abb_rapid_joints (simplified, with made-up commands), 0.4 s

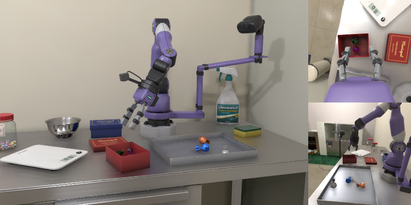R joints -7 9 122 36 29 43, 319 -102 121, 28 -49 -83, -87 -49 0, 48. Camera 1256 -41 337, -99 2 -16, 2 100 0
MoveAbsJ [-6.5,9.3,121.5,36.1,28.8,43.5], v10, fine, tool0;
g_MoveTo 47.7;

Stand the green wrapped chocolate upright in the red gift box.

Stop;
